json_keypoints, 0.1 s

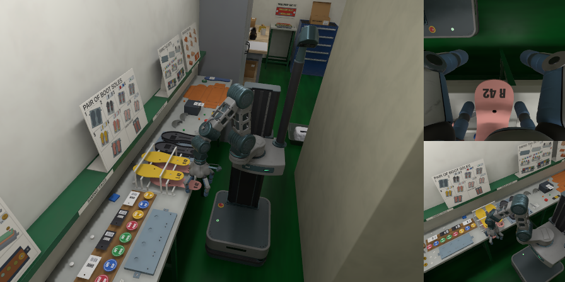R 391 -251 887, 0 0 -100, 70 -72 0, 115, tips 0 -67 158, 67 0 158, 0 67 158, -67 0 158. Base. Camera 1372 -45 1855, -82 -13 -56, -19 98 5
{"arm": {"points": [390.8, -250.7, 1007.1, 343.6, -203.0, 886.9, 437.8, -299.5, 887.2], "thumb": [0.0, -67.3, 157.7], "index": [66.7, 0.0, 157.8], "middle": [0.0, 66.6, 157.9], "ring": [-66.8, 0.0, 157.9]}, "base": [0.0, 0.0, 0.000]}

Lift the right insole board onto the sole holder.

{"arm": {"points": [390.0, -276.8, 1006.8, 343.2, -228.3, 886.7, 436.5, -326.4, 887.0], "thumb": [0.0, -67.5, 157.7], "index": [67.1, 0.0, 157.7], "middle": [0.0, 66.5, 157.8], "ring": [-66.5, 0.0, 157.7]}, "base": [-0.1, 0.0, 0.000]}
